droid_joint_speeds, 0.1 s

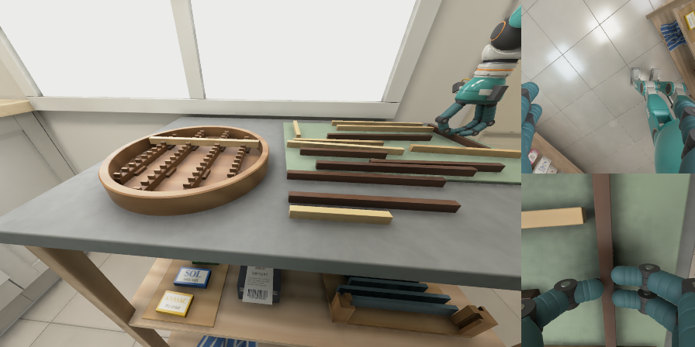R joints 42 113 -105 63 -23 52 -108, 107 -791 19, 0 0 -100, -78 -63 0, 6, tips 0 -13 129, 12 11 130, -12 11 130. L joints 61 101 -18 110 -64 114 -52, 321 403 312, 0 -1 -100, 0 -100 1, 126, tips 0 75 145, 12 -74 147, -12 -74 147. Torso joints 479. Base. Head -46 33. Camera 170 -64 194, 59 -61 -54, -72 -70 0

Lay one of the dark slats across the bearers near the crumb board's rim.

[0.01, 0.03, 0.03, 0.01, -0.04, 0.03, 0.03, 1.00, 0.000, 0.016, -0.004, 0.000, -0.029, -0.007, 0.000, -0.023, 0.002, 0.00, 0.00, 0.00, 0.00, 0.00, 0.00, 0.00, 0.00, 0.000, 0.000, 0.000, 0.000, 0.000, 0.000, 0.000, 0.000, 0.000, 0.000, 0.000, 0.000, 0.00, 0.00, 0.00]
